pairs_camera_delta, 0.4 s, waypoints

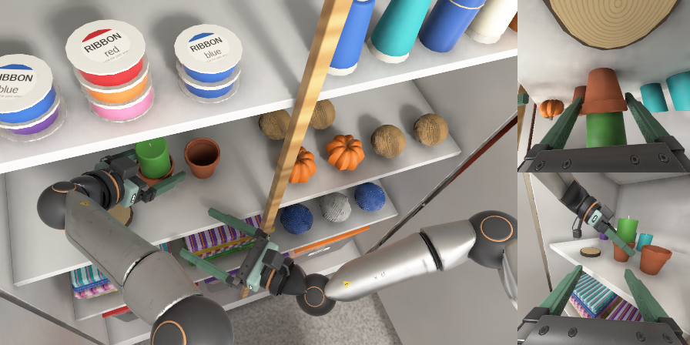R -104 111 718, -87 -40 29, 49 -73 47, 80. L -188 -16 765, 40 -28 87, -82 -54 20, 80. Camera 1578, 11 -50 -86

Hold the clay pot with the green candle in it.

R: position x=+1 y=-1 z=+0 rotation rx=+0.3 ry=-0.1 rz=+0.0 | L: position x=-1 y=+0 z=+0 rotation rx=+0.0 ry=-0.1 rz=-0.7 grip=-40
